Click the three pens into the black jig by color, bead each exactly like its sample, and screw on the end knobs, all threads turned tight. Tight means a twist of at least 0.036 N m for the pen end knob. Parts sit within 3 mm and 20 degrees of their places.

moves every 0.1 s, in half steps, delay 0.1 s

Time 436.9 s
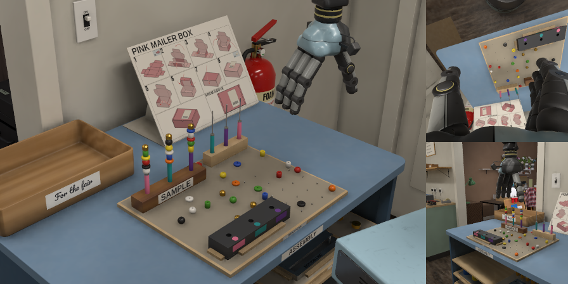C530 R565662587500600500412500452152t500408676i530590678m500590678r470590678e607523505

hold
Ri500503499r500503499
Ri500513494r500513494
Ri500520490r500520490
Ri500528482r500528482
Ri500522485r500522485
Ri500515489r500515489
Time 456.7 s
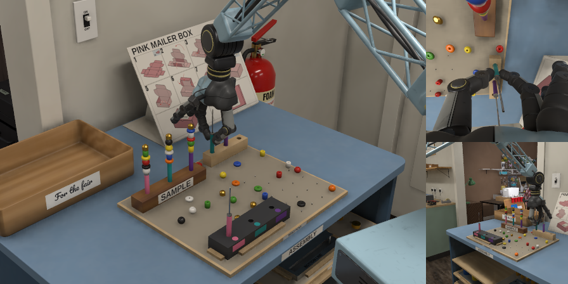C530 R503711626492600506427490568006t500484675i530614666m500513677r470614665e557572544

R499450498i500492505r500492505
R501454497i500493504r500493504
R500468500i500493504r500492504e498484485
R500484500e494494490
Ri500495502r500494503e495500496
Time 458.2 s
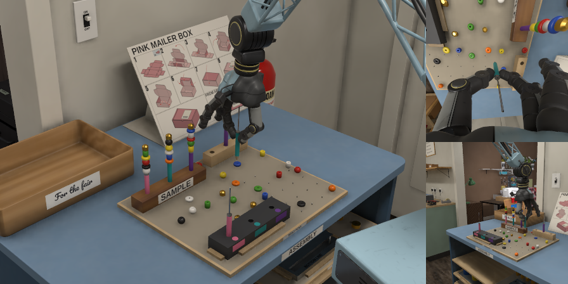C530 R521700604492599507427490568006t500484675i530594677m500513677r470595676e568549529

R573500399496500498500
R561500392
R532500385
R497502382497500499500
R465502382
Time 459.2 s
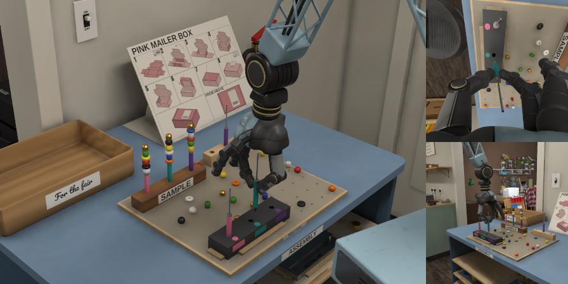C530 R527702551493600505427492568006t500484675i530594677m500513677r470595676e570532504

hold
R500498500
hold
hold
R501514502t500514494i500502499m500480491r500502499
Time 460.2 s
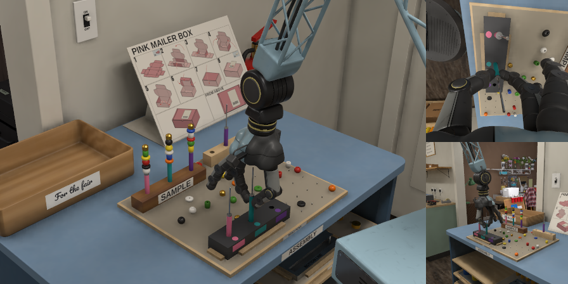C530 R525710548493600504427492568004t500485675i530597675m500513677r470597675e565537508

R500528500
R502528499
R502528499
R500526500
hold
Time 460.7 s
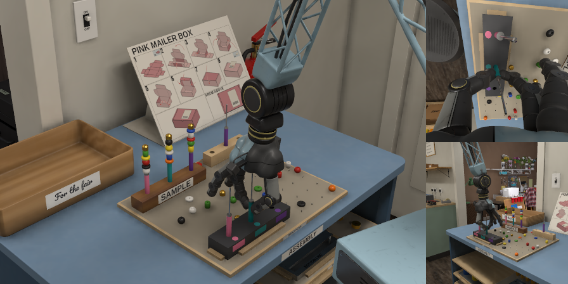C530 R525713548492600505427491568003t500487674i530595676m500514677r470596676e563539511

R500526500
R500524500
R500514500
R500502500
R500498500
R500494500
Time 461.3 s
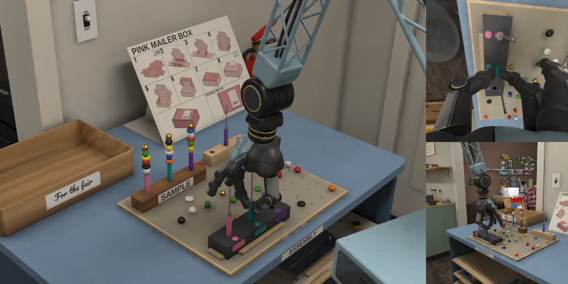C530 R525713548493600504427492568004t500486674i530595676m500513677r470596676e564539510

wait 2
Rt500523488m500463479r500499500
R500498500t500508497m500486495
Rt500499500m500500501r500501500
R500494500m500501500r500501500
R500466500t500500499
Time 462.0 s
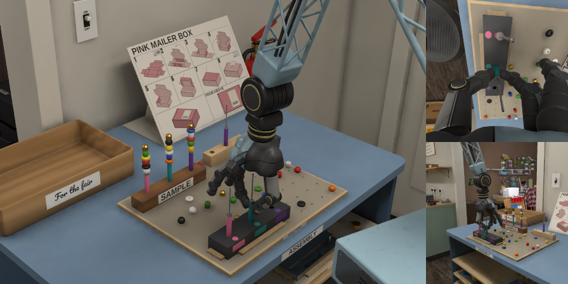C530 R525712548493600504427492568007t500483675i530595676m500514678r470596676e564538510

R500430500t500500499m500500499
R500396500t500499499m500502499
R499380503t500494500i500510495m500507500r500509495
R497378520t500492501i500519490m500509501r500517490
R495388544t500492501i500523486r500519489
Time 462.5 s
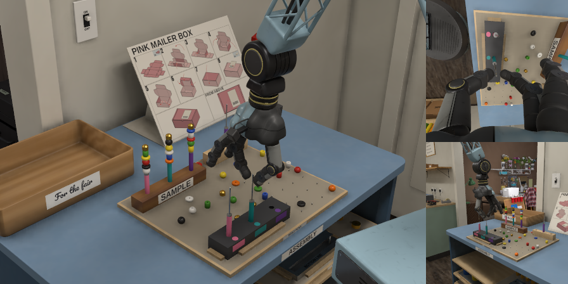C530 R525690549493600504427492568014t500480674i530600674m500518677r470600674e574528498

R488420580r500518488
R483456611500500500500t500497501m500502500r500513490
R481482628i500505496r500509493e474530556
R482494630i500505496
R481498628503500501500t500499500i500505496r500503497
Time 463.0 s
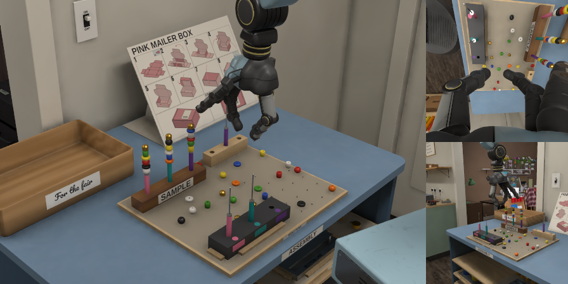C530 R522675570493600504427492568026t500474676i530618663m500524678r470622660e578527499

R481504628i500505495
R481506628
R481506628i500504496
R481504628503500501500
R481506628
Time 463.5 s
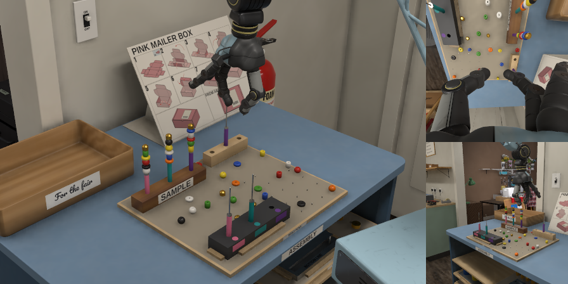C530 R517676603493600505427492568027t500473676i530620661m500524678r470624657e571540519

R482512627
R480520619i500505496
R486536589505500502500
R491546553
R497532523i500501499
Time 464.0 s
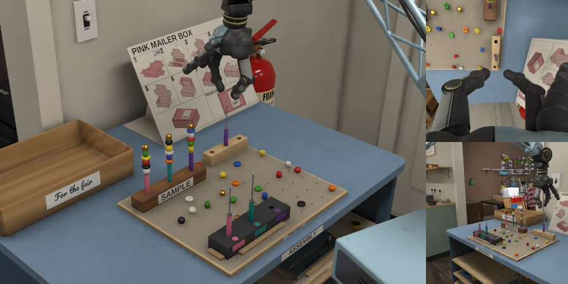C530 R512682635493600506427491568028t500473676i530625657m500524678r470625657e566559538

hold
hold
R501500497500500500500
hold
R500502500
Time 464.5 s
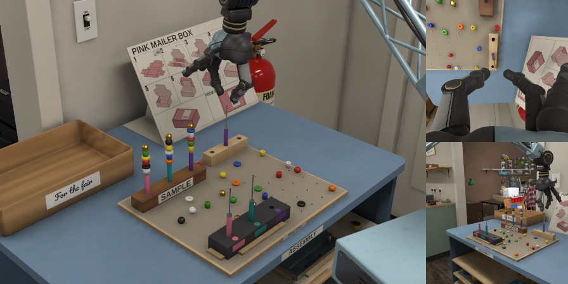C530 R512684636493600507427490568028t500473676i530625656m500524678r470625657e565562541

R499502498
R499526498
R500556500
R500576500
R500578500
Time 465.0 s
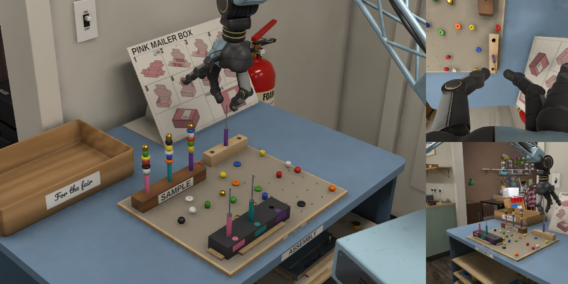C530 R512692637493600506427490568028t500473676i530625656m500524678r470625657e564564542

R502578499
R502576499
R500562500
R500544500
R500522500
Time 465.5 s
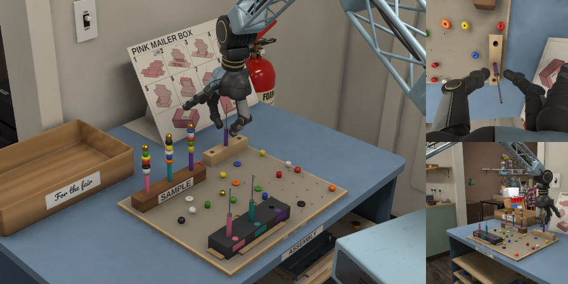C530 R512710636493600506427491568028t500473676i530625656m500524678r470625657e561574548

hold
R500500500
hold
Rt500501500m500498500
Rt500505500m500495500
hold
Rm500495500
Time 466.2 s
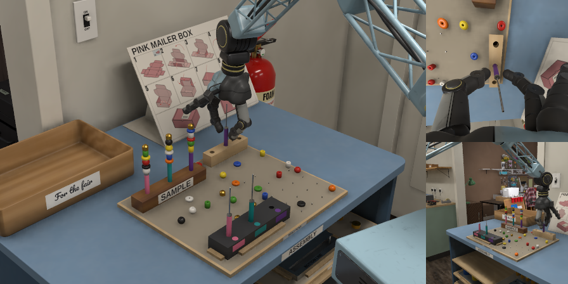C530 R512713636493600507427490568025t500474676i530625656m500523678r470625657e561576549

Rt500505500m500495500
Rm500495500
Rt500504500m500495500
Rt500504500m500495500
Rt500504500m500495500
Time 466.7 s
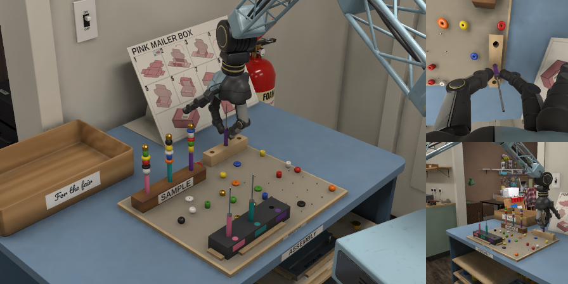C530 R512712636493600507427490568010t500481676i530625656m500515678r470625657e561576549

Rt500501500m500499499
Rt500504498i500497503m500492496r500497503
Rt500508496i500493506m500486493r500494505
R500498500t500511495i500493506m500483492r500493506
R500490500i500492506m500484493r500492506
R500478500i500492506r500492506
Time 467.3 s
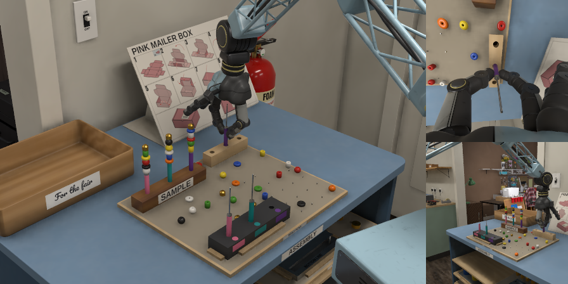C530 R512712636493600506427490568006t500483675i530620661m500513677r470620661e561575549

R502462499i500492506r500492506
R501452497i500492505r500492505
R499450498i500492505r500492505
R500458500i500492505r500492505e498480485
R501476502i500492505r500492505
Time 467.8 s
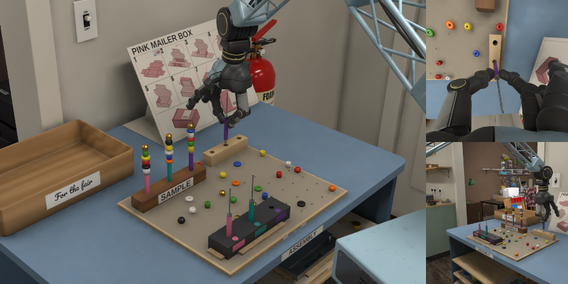C530 R512703636493599507427490568006t500483675i530608669m500513677r470608669e562570546

Ri500492504r500492505
R500500500r500492504
hold
R502500495i500496502
R512498468r500498501
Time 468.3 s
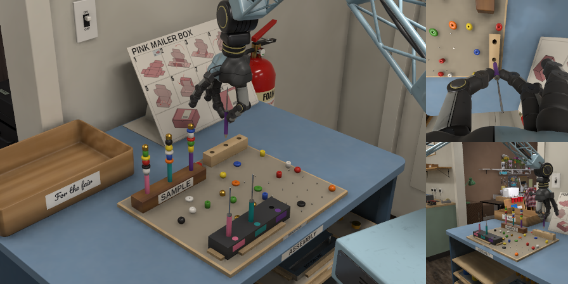C530 R512700636493600507427490568006t500483675i530598675m500513677r470598675e562569545

R522496437
R532496406
R539498390
R541500382497500499500
R543500381
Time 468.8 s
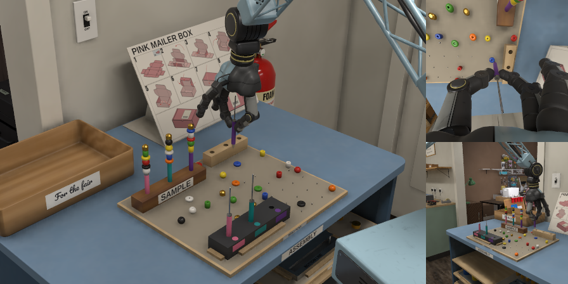C530 R517700622492599507427490568006t500483675i530595676m500513677r470595676e565556536

R541500382
R542502384496500498500
R542500384
R542502384
R540502383
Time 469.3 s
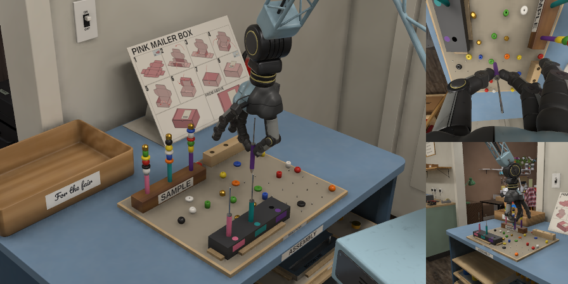C530 R529700589493600506427491568006t500483675i530595676m500513677r470595676e571541521

R538504389
R532512411
R524520436496500498500
R512516468
R503506489
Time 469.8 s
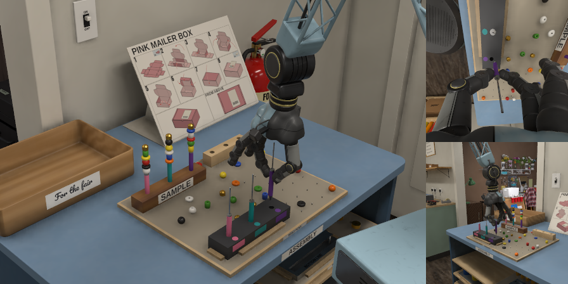C530 R538702563493600505427491568006t500483675i530595676m500513677r470595676e575533511

hold
hold
R499512503t500513495i500502499m500479491r500502499
R500526504t500523489i500504498m500465481r500504498
R501538502t500531483i500503498m500455470r500503498
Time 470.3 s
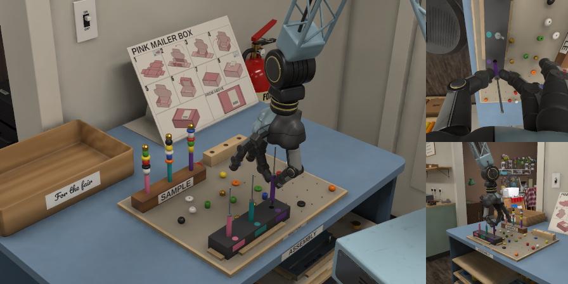C530 R538703562494600504427493568006t500483675i530595676m500513677r470595676e574534511

R500542500i500500499r500500499
R499538498i500498501m500455470r500498501
R501532497r500498501
R501526497
R501526497
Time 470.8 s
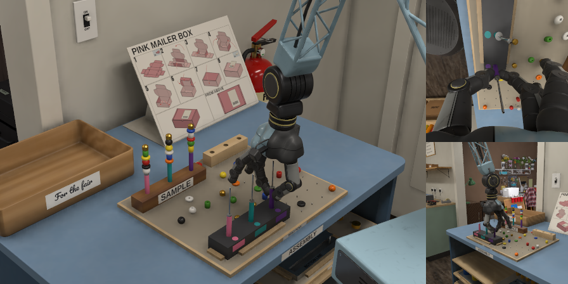C530 R538713562494600504427493568004t500485674i530596676m500512677r470596675e571539518

R499526498
hold
hold
R499512498
R499502498
R499498498
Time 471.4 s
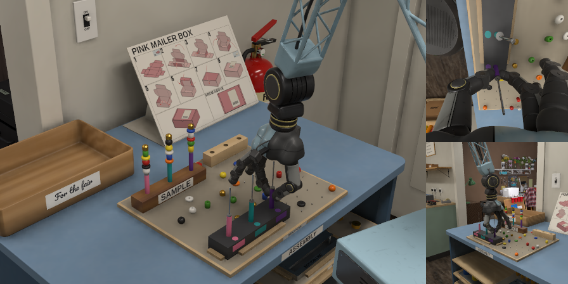C530 R538713562493600505427492568004t500485674i530596676m500512676r470596676e571540518

R499494498
R499494498
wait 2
Rt500520490i500501500m500459474r500501500
Rt500504502i500509496m500484495r500508496
Rt500467510i500517490m500523507r500517491
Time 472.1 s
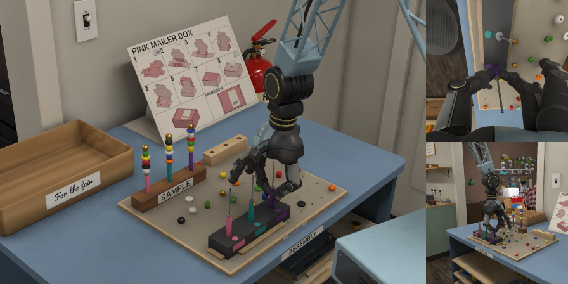C530 R538713562494600504427493568004t500484674i530596676m500512677r470596676e571539518

Rt500438506i500517490m500557507r500517490
Rt500434501i500521485m500566504r500516489
Rt500451495i500514489m500558496r500514489
Rt500472492i500509492m500534492r500511491
Rt500484494
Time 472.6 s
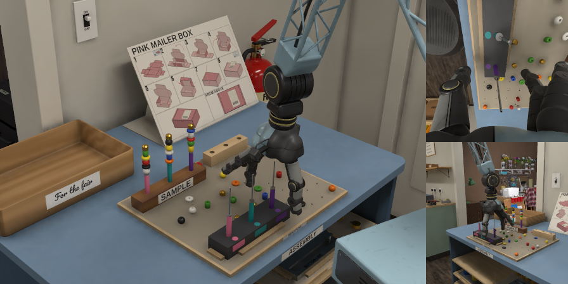C530 R538712562494600504427493568127t500423682i530621661m500573684r470617663e571539517

Rt500490496
R495498498500494500500t500499498m500499499
R484494495502484499500t500505499m500494500
R473492492503474501500t500509499m500491500
R462492489503466501500t500510499m500490500
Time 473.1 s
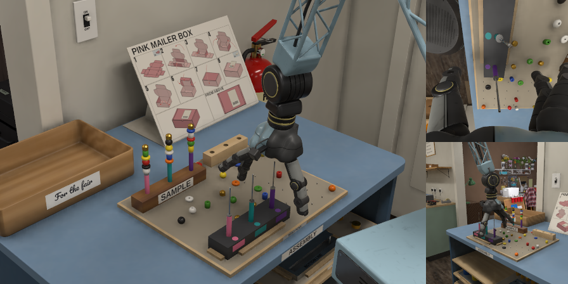C530 R537712562494600504424493564152t500411677i530624657m500586678r470624657e571539517

R459492489502462499500t500510499m500490499
R456492488503460498500t500508500m500490500
R456494488504460500500t500507500m500489500
R456494488503460501500t500506500m500489500
R457494490503460501500t500506500m500488500
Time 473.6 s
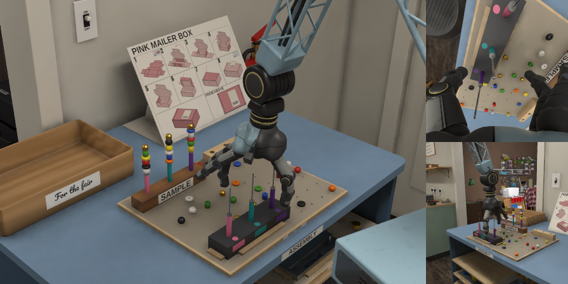C530 R526710559493600505407492535123t500425676i530624657m500571678r470624657e569539515

R456492488503460501500t500507500m500489500e492502498
R456492488503460501500t500508500m500489500
R457494490503460501500t500508500m500489500
R460494495504460502500t500509499m500488498
R459494496502460503500t500509499m500488493
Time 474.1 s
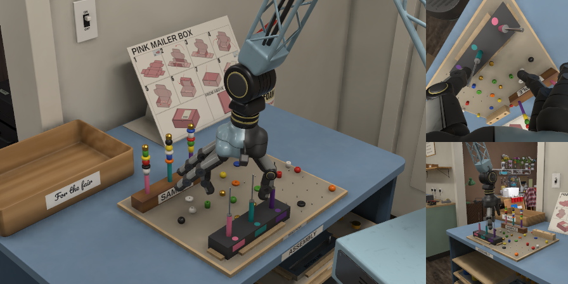C530 R516708556491600505400491503099t500433676i530624657m500555678r470624657e567539515

R460492498502460503500t500509499m500488488
R463494503502462503500t500509500m500489485
R463494507504460502500t500509500m500490488
R465494511503460501500t500510497m500490493
R463494516501460502500t500511492m500490498
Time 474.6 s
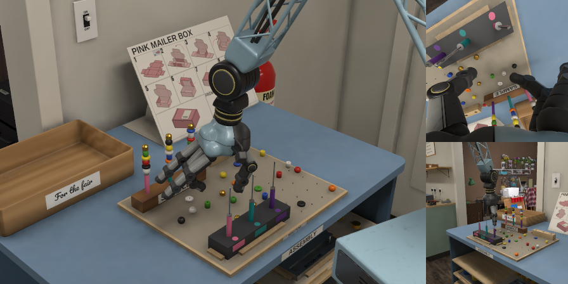C530 R504706556488599503408490463065t500446676i530624657m500535662r470624657e568542520

R467494523500462504500t500512487m500494499
R470498528502460503500t500511485m500495500
R473502529502460503500t500510489
R474510526502460503500t500509494
R479520524500460504500t500507498
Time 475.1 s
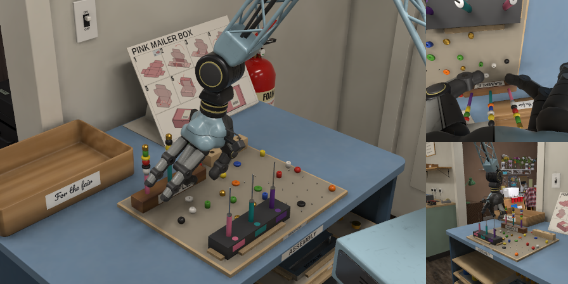C530 R496705561485599500427489432038t500464660i530624657m500525660r470624657e572547529

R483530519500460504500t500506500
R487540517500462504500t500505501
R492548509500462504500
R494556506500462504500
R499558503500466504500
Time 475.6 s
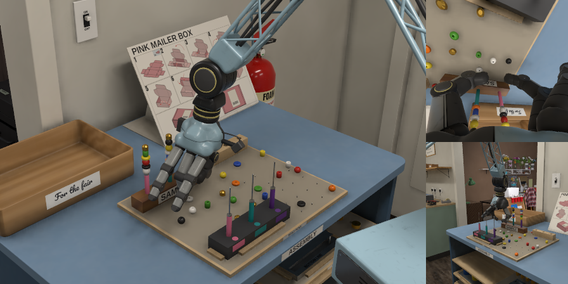C530 R491714566483598495456488411028t500472658i530624657m500524660r470624657e574558543

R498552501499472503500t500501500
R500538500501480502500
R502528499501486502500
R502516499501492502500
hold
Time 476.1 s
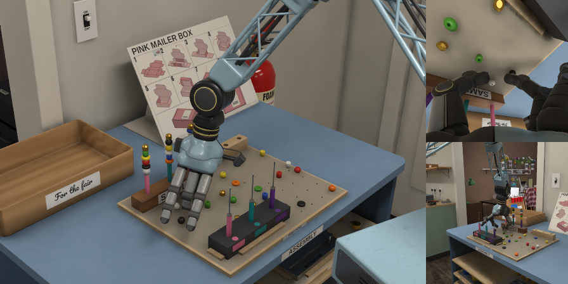C530 R491726566483598491478487403027t500473658i530624657m500524660r470624657e574569551

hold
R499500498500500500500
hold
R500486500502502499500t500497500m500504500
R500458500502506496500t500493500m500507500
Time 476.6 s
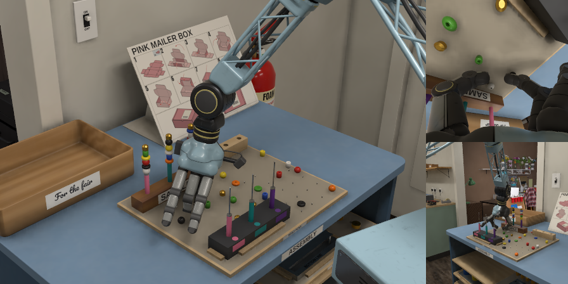C530 R491727566483598491480487403027t500473658i530624657m500524660r470624657e575570552

R499426498503512494500t500492500m500508500
R499406498503518489500m500506500e492430438
R498396501505520488500e492428429
R497392499504520486500e496432433
R499394498504520486500e501440437
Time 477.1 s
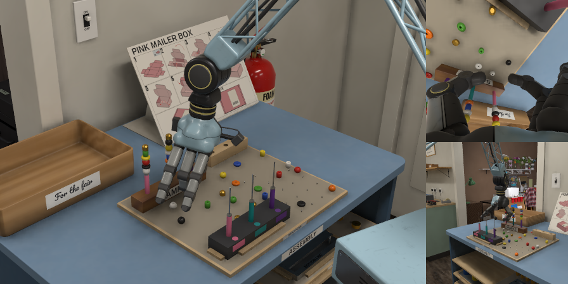C530 R491708566488599495468492406043t500466658i530624657m500532660r470624657e574556540

R500396500504520486500t500499500
R498412501504518486500
R498434501503514489500
R500464500501510493500
R498484501
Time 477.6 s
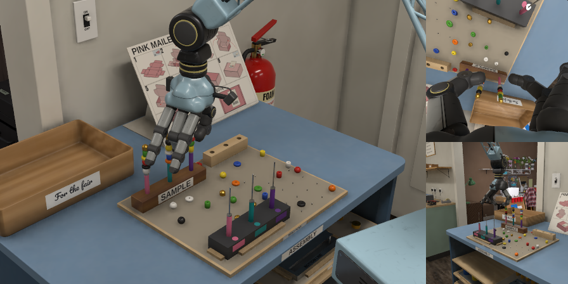C530 R491684566498600500452499412044t500465658i530624657m500533660r470624657e574543526

hold
hold
hold
R498498501499524498500t500505500m500496500
R495496503498550497500t500507500m500495500
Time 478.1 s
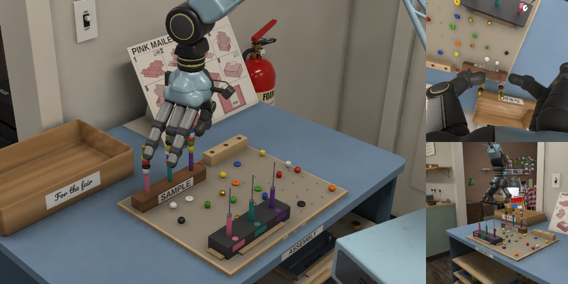C530 R491682566499600500450500413044t500465658i530624657m500533660r470624657e574543525

R491494505496566498500m500495500
R490496506497572499500t500505500m500495500
R492496507497574499500m500495500
R491498505497572502500t500498500m500499500
R491496505497572502500t500503498i500498502m500493497r500498502
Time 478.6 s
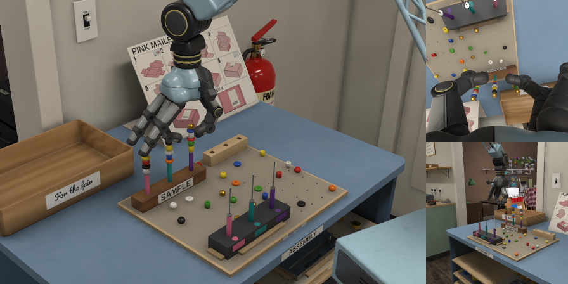C530 R489681568500600497412499453031t500472658i530624657m500526660r470624657e569543522

R492496507497574502500t500499500i500501500m500499500r500501500
R491496505498574501500t500501499m500498499
R491498505498572501500t500505498i500496504m500492497r500496503
R491498505497572502500t500501500i500499500m500501501r500500499
R493498504498574504500t500501501i500502498r500503497
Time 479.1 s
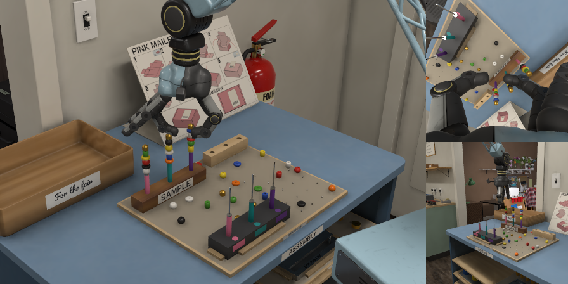C530 R487681569497600496401497511027t500472657i530624657m500523659r470624658e565542517

R493498504499574503500r500505496
R492498502499572503500i500503497r500505496
R491500505499572503500i500505496r500505496
R493502504500572504500r500502498
R492500502500572504500
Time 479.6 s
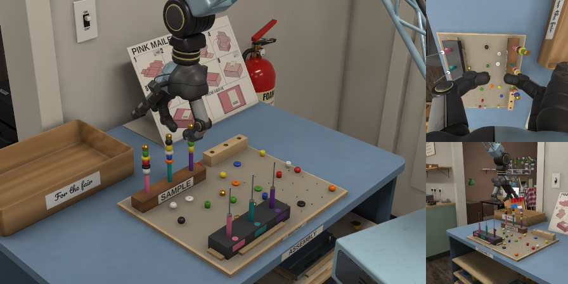C530 R484681570492600498434496575026t500474658i530621660m500523660r470623658e561541512

R492500502500574504500i500503497
R493502504502574503500
R494504501502574503500
R494504501502572503500i500503497
R492506502504572502500
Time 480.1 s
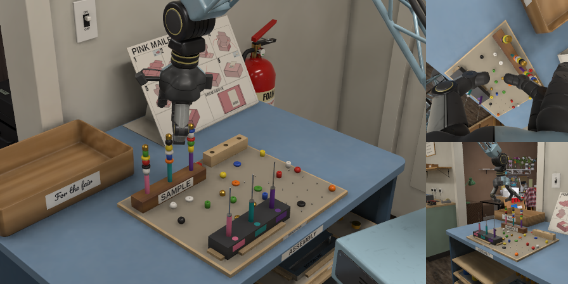C530 R482681571489599505494494600026t500474658i530622659m500524660r470624657e555540503

R492508502503572501500
R493512499503574501500
R494520501503574501500
R493532504505572502500
R493556504504566500500
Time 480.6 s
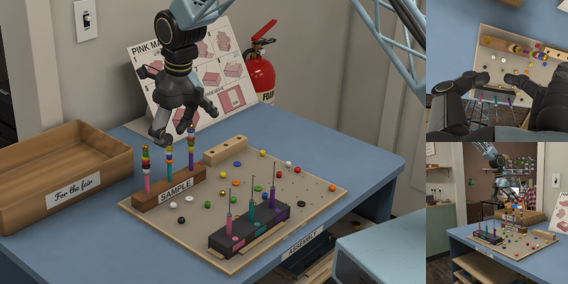C530 R481683571493599512552493585026t500474658i530622659m500524660r470625657e544543493

R494584501504558500500
R498608501502536499500
R500618500502514499500
R503618501
R500612500501500502500
